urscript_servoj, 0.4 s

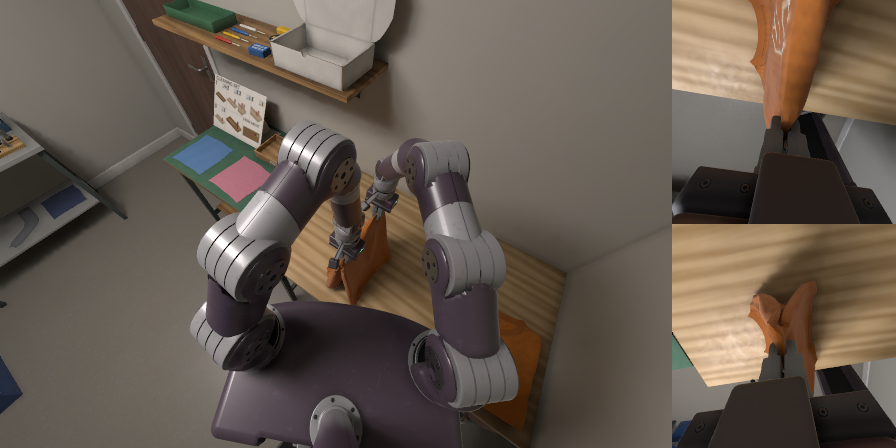R joints -15 55 9 79 0 38 42, 525 -64 1099, 0 0 -100, -46 -89 0, 8. L joints -30 30 27 110 0 12 2, 344 27 1099, 0 0 -100, -46 -89 0, 9. Torso joints 963. Base. Camera 12 10 1825, 53 8 -85, 15 -99 0
servoj([-0.2627, 0.9543, 0.1587, 1.3745, 0.0041, 0.6558, 0.7396]) # right
rq_move(234) # right
servoj([-0.5209, 0.5306, 0.4673, 1.9280, 0.0002, 0.2135, 0.0392]) # left
rq_move(231) # left
set_torso([0.963])
set_base([0.000, 0.000, 0.0000])

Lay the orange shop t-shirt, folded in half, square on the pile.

servoj([-0.2631, 0.8593, 0.1313, 1.4069, 0.0037, 0.7488, 0.7406]) # right
rq_move(239) # right
servoj([-0.5195, 0.4072, 0.4115, 1.9841, 0.0000, 0.3395, 0.0381]) # left
rq_move(242) # left
set_base([0.000, 0.000, 0.0004])
